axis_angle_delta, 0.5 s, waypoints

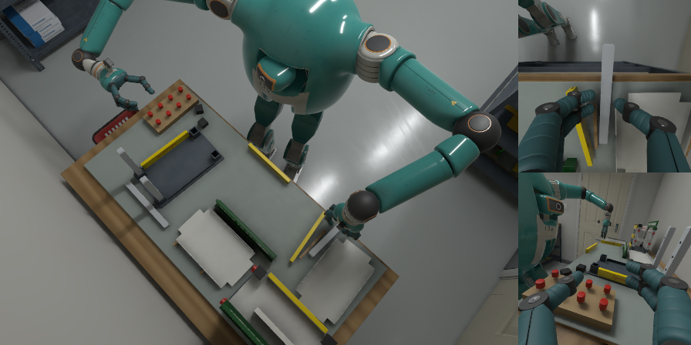R 368 -374 122, 11 99 -8, 97 -9 23, 60, tips 0 -39 145, 12 38 147, -12 38 147. L 444 353 65, 0 0 -100, 35 94 0, 26, tips 0 22 145, 12 -21 146, -12 -22 147. Base. Camera 740 220 1092, -31 -14 -94, -45 89 1

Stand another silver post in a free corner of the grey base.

right position: 0.0 0.0 0.0; gripper: 6.0; thumb: 0.0 0.0 0.0; index: 0.0 0.1 0.0
left position: 0.2 0.2 -3.7; rotation: 0.31 0.95 0.00 0.7; gripper: 2.7; thumb: 0.0 0.0 0.0; index: 0.0 0.0 0.0; middle: 0.0 0.0 -0.1
base: 0.0 0.0 0.0
